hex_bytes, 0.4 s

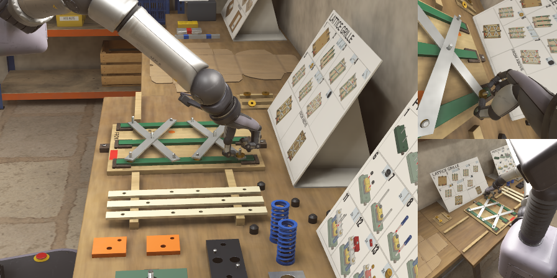R 73 602 1299, 0 100 0, 82 0 57, 18, tips 14 18 90, 14 61 91, 5 37 62, -8 34 55. Base. Camera 628, 0 40 92, 100 -1 0

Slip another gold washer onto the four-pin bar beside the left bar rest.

95094F60E800800800C7F800800800800800800800800800800800800800800800
